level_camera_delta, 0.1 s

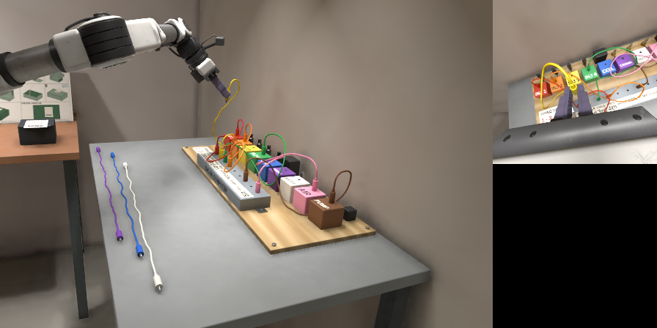R -54 192 1197, 63 75 18, 28 0 -96, 11. Base. Camera 443, 2 33 94, 100 -6 0

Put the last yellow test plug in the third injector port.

R547511526504491490489
